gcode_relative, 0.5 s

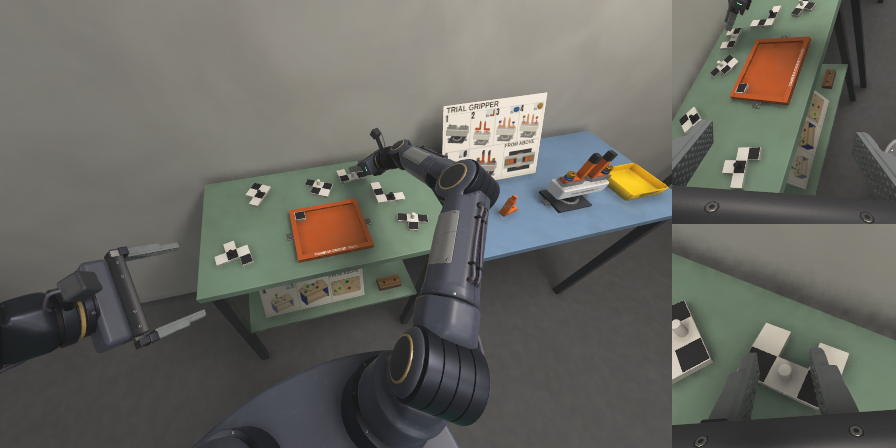R 741 -419 869, 72 31 -63, 39 -92 0, 40. L 333 114 1115, 36 -72 -59, -90 -9 -43, 110. Camera 42 -31 1528, 57 -25 -78, -40 -92 0

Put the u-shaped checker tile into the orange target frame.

T1 G91 G1 X8.0 Y3.4 Z-26.0 A-0.4 B0.3 C0.5 S39.7
T2 G91 G1 X0.0 Y-0.1 Z0.0
